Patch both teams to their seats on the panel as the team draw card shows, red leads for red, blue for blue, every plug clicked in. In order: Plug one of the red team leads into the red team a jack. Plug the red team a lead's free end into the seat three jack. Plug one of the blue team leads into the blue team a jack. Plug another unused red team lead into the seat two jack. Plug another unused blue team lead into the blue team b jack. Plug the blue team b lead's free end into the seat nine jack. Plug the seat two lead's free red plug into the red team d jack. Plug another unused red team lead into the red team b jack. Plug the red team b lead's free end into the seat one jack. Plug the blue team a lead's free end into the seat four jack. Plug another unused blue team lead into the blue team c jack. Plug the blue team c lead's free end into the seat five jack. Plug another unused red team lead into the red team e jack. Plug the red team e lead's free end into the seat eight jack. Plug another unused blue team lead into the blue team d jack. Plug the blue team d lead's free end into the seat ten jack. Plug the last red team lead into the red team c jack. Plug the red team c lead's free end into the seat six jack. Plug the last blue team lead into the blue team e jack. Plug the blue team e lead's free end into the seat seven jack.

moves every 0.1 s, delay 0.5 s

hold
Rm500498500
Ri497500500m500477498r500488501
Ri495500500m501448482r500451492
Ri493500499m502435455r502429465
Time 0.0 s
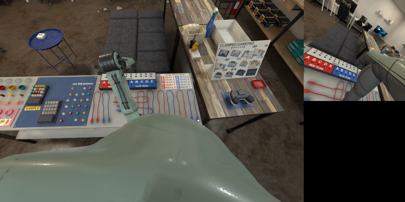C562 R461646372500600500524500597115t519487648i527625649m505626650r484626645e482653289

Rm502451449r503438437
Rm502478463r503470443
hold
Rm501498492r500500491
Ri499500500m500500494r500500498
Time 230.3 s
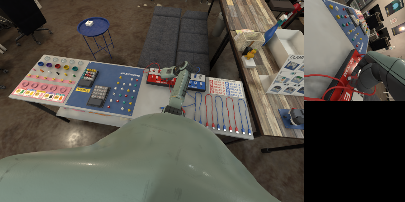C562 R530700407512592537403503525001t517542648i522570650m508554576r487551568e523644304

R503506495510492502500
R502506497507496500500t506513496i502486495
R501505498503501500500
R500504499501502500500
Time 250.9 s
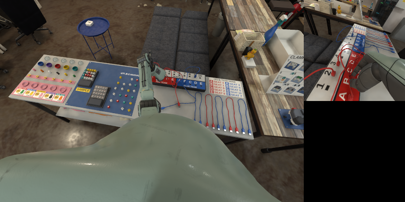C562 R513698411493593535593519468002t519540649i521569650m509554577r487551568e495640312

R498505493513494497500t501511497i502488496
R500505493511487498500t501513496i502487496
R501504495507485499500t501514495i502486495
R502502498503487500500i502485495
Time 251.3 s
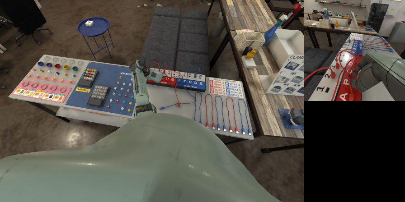C562 R511699410514587547593504465002t520541649i521570651m509554577r487551569e490644306

R500501500501495500500
R498502501500503500500t501514496r500501499
R496502501500505500500t501512497i502487496
R495500501500505500500t501511497i502489496
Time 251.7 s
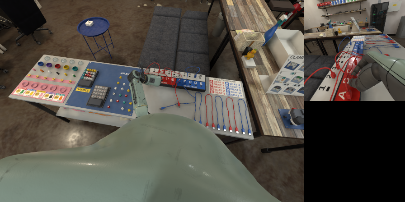C562 R510701408512575565597505476001t520542649i522570650m509554576r487551568e492654290

Rt502512497i502487496
Rt502513496i502485495
Rt502509498i501490497
Rt502506499i501493498r500500501
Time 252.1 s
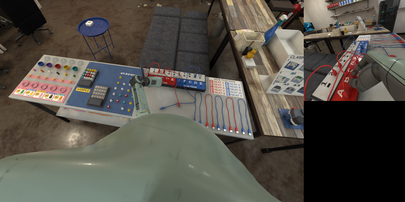C562 R510701408509574567598505482001t519542648i522569650m509554576r487551568e492655288

R499500500t502508498i501491497r500499501
R499496500t502507498i501493498e500495500
R500487500m500500501e500486500
R500479500t501507498r500500501e500480501
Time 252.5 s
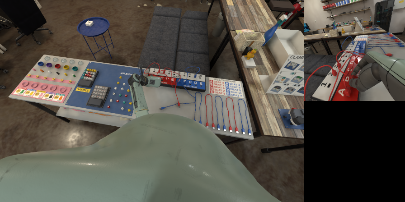C562 R509701408512574567597505477001t519542649i522570650m509554576r487552567e491654290

R500476500e500479500
R500476500e500480500
R500478500e500480500
R500485500e500480501
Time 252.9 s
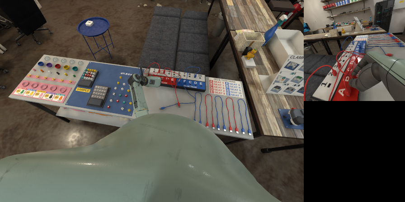C562 R508701408512574566597505477002t520541649i522570651m509554576r487551568e491652290

R500494500e500488501
hold
hold
hold
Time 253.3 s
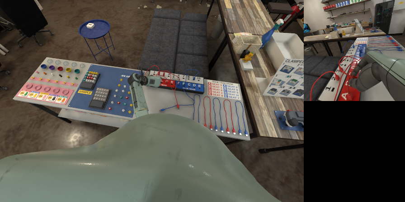C562 R508699408512574567597505477002t520541649i522570651m509554577r487551569e491654290

hold
R505499491499499499500
R510498482498498499500
R515498473495496499500
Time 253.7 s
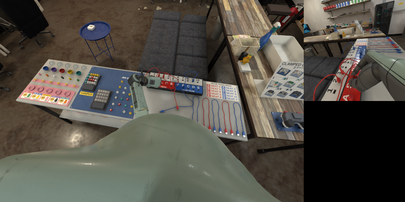C562 R508701408512574566597505477002t520541649i522570651m509554577r487551569e491654290

R518498468492494499500
R521500462489491498500t501508498i501491498
R524503458486489497500t501510497i501490497
R525508457484488496500t501511497i502488496r500500499
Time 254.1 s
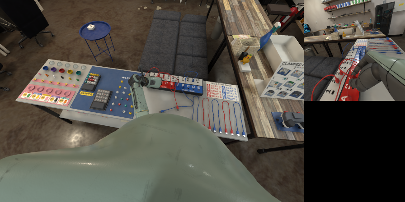C562 R510701405512575566598504478002t520541649i522570651m509554577r487551569e491654289

R524512457483487496500t501512496i502487495m500500499
R524516458483486496500t501514496i502486495
R524517459483486496500t502515495i502485495
R522518460483487496500
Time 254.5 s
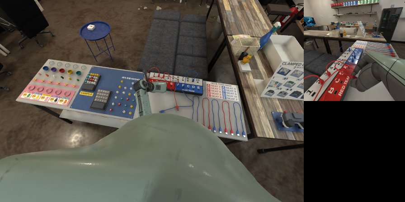C562 R518701389506583555599500489002t520541649i522570651m509554577r487551569e496660275

R521519462485489496500
R518520467488491497500
R515519473490493498500
R511519480493495498500
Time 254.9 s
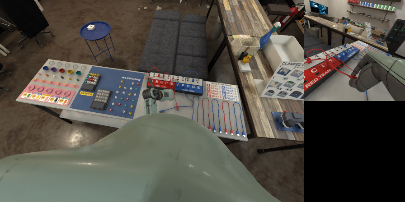C562 R528707369502594533599494511001t519541649i522569650m509554576r487551568e500663259

R507520487496497498500
R504517493498498499500t502513497i502487496
R501513497t501508498i501491497r500501499
R500507499t501507499i501493498
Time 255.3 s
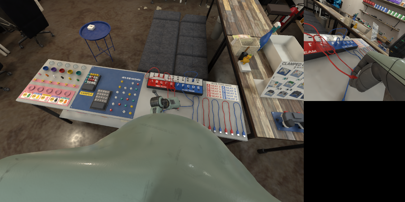C562 R537716352502599512596494529001t519541648i521569651m509554576r487551568e501664247

Rt501507498m500500501r500500501
hold
hold
Rt501504499i501496499
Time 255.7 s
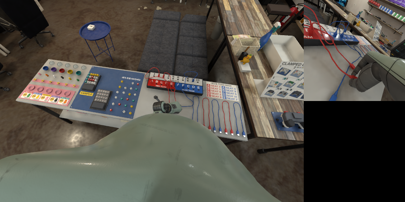C562 R540724347503600507594495534001t519541649i521569651m509554576r487551568e501664243

Rt500500501i500499500m500500499r500501499
Rt500499500i500501500
Rr500500499
Rt500499499i500501499
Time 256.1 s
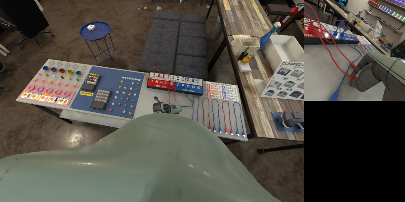C562 R540725347503600507594495534002t519541649i521570651m509554577r487552568e501664243

Ri500501500
Rt500495500i499505500m500500501
Rt500493500i499509500m500500502r500498505
Ri499507499m499499508r500497508
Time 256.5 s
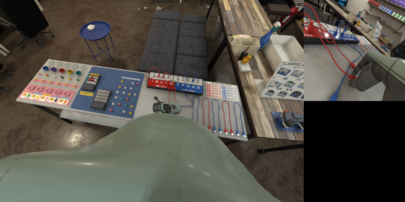C562 R540725347503600507594494534004t519539650i521571651m509554576r487552568e501664243

Rt500498500m499499506r500498509
Rm500497506r500499507
Rm500498505
Rr500499503
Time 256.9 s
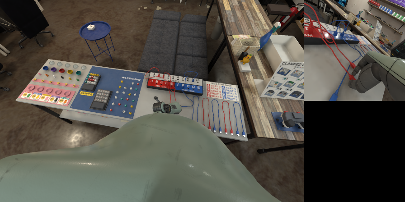C562 R540725347503600507594495534008t519536649i521574651m509554576r487552568e501664243

hold
R500499500m500501502
R500497500
R500494500m500501502
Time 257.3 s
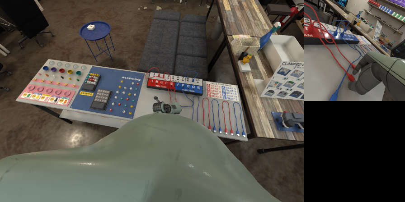C562 R540725347503600507594495534014t519533649i520580650m508551584r487549578e501664243

R500489500m500501502
R500485501495500499500
R500485501487501497500
R500487501482501496500
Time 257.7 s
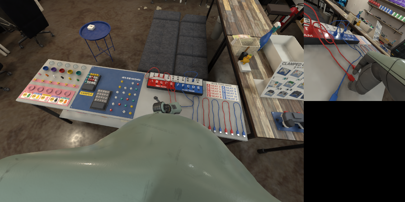C562 R540725347503600507594495534014t519533649i520580650m508551587r487548580e501664243

R501491499480501495500
R501493498481500496500
R501493497484500497500
R502494496488501497500
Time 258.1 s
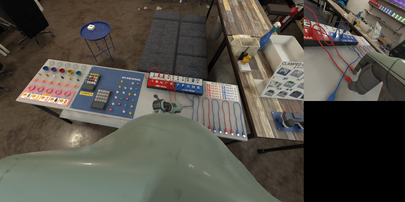C562 R540719347505600501594495534014t519533649i520580650m508552589r487548580e501664245

R502495495492500498500
R502496496495500499500
R501498498
hold
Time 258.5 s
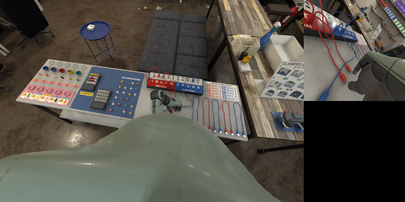C562 R541715345511596474594499534014t519533649i520580650m508552589r487548580e502663258

hold
hold
hold
R499506507495505498500t500502500i500497500
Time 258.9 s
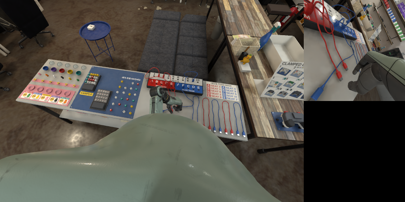C562 R542713342513592463594500533014t519533649i520580650m508552589r487548580e502663264

R498511514491511496500t501505499
R498511516490512496500t500502500i500499500
R498511513491512497500i500499500
R499510510492511497500t500499500
R499510507493510497500
R500511505494508497500
R500513503495506498500
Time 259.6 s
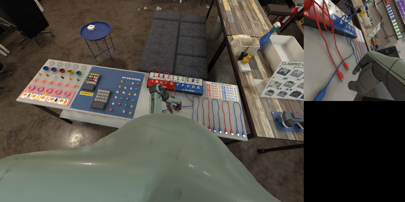C562 R541715345512589456597499525011t519535649i520578650m508552589r487548580e502661273

R500512502497504499500
R500510500
R500508499
hold
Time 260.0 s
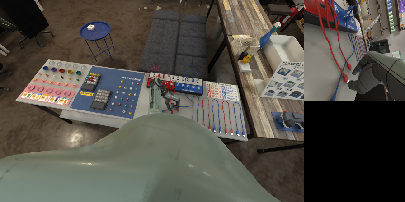C562 R540720349508582443600496508010t519535649i521577650m508552589r487548580e503654292

hold
R500501500
hold
Rt501502500i500498500
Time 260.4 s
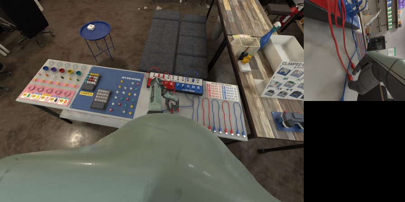C562 R540725349506578438600494502010t519535649i521577650m508552589r487548580e503648301

Rt501504500i500496500
Ri500496500
Rt501504500i500495500
Rt502504500i501495500
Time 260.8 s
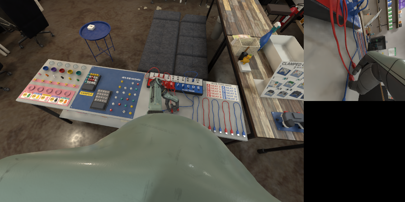C562 R540726349506578438600494502010t518535648i521577650m508552589r487548580e503648301

Rt502504500i501495500
Rt502505500i501495500
Rt501502499i500497499
Rt502507498i501492497m500500498r500501498
Rt502512496i502487495m500499496r500500496
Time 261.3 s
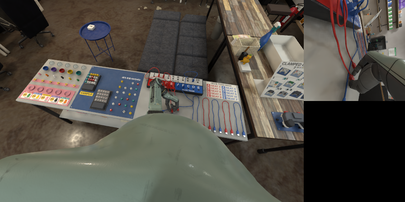C562 R540726349506578438600494502005t518538648i521573650m508552589r487548580e503648301

Ri502488496
Rt502514496i502488496m500500496r500500496
Rt502512496i502489496m500500496r500500497
Rt502513496i502488496m500500496r500500497
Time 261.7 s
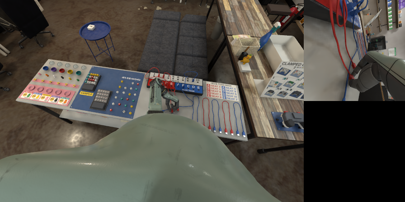C562 R540726350506578438600494502002t518540649i521570651m508552590r487548580e503648301

Rm500500496r500501497
Rm500500496r500501497
Rt502511497i502489496m500500496r500501497
R500497500t502513497i502488496m500500497r500501497
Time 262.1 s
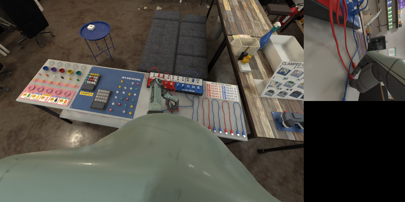C562 R540726349506578438600494502000t518541648i522569650m508551585r487548576e503648301

R500489500m500501497r500501497
R499480502502501500500t502509497i501491497r500501498
R497472507508502500500t502505499i501495499m500502498r500502498
R495470512513504500500t502506498i501494498r500501499
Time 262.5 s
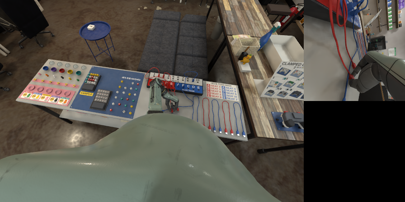C562 R540726349506578438600494502000t518541648i522569650m508552580r487549572e503648301

R490472522518506500500t502508498i501492498
R485476531522507499500t501510497i501491497
R482480535523507500500t502511497i502489497
R482484535523507501500t502513496i502488496
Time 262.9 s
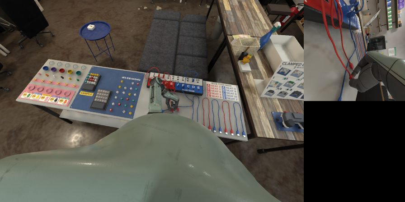C562 R540721350506579439600494502001t518541648i522569650m508553577r487550568e503650298

R482486534523508501500t502508498i501492497
R482488533523508501500t502507498i501494498
R481490534524508502500t502505498i501495498m500500501r500500501
R480491534524508503500t502506498
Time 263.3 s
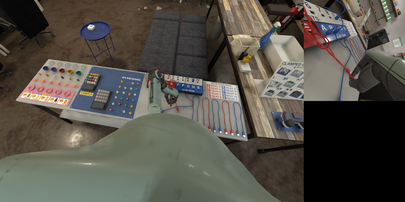C562 R535710361502593463600494492002t519541648i521569650m508554576r487551567e502652294

R479493535522508504500t502507498i501493498
R480495535521508504500t501506499i500494499
R482498531519507503500t501508498i501493498
R485502526515505503500t501509498i501491497m500500499r500500499
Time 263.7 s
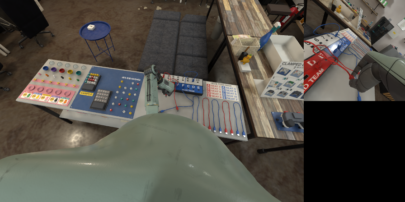C562 R526703380499600503597502478002t519541648i522569650m509554576r487551567e499652295

R489507518510503502500t501510497i501490496
R494511510506502501500t502512497i502489496
R498508503t502513496i502488496
Rt502511497i502490497
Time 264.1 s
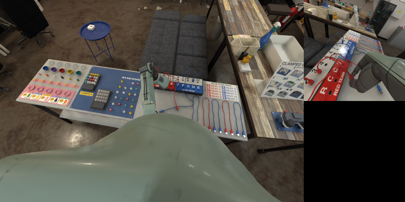C562 R517700397497593536594515469002t519540648i522570650m509554576r487551568e496651297

Rt501507498i500494498
Rt501505499i500495499m500500501r500500501
hold
Rm500500502
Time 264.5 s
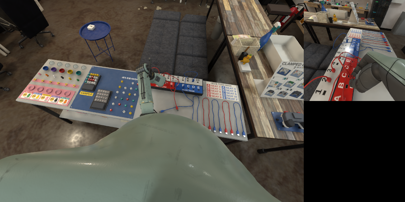C562 R513703404497588548592522466002t519541648i522569650m509554576r487551567e495650298

R500501501i501494498r500500501
R498506506500501501500
R496511510
R496514511500501501500
